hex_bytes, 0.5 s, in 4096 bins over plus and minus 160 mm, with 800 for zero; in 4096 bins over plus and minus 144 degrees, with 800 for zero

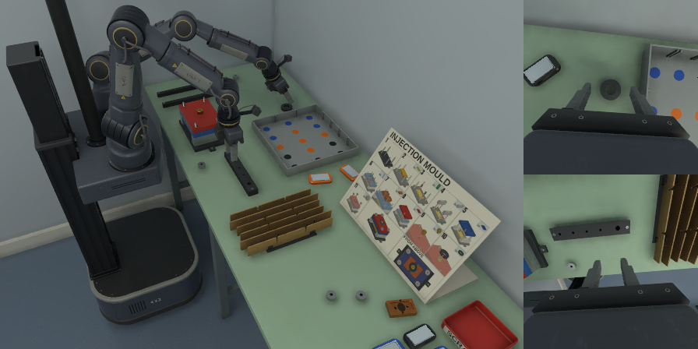R -99 902 1095, 0 100 0, 41 0 -91, 36. L 99 996 1585, 43 88 20, 42 0 -91, 72. Base. Camera 1058, 0 67 74, 100 0 0

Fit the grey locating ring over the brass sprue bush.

800800800800800800ACE7107FE9C87FE8057FE586800800800
